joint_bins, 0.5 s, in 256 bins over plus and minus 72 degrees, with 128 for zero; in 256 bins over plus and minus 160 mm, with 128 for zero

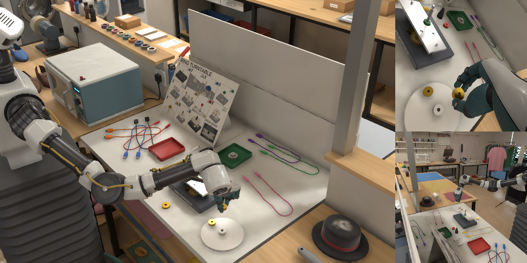R joints 36 53 64 75 -88 -56, 480 -555 974, -1 0 -100, 78 63 0, 18, tips 13 30 124, 24 63 125, 6 63 125, -10 43 56, -22 42 51. Torso joints 390. Camera -88 -1423 1955, 41 73 -55, 86 -51 -5

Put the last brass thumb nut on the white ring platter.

119 127 113 117 160 150 7 128 128 128 128 128 128 128 128 128 128 128 128 128 128 128 128
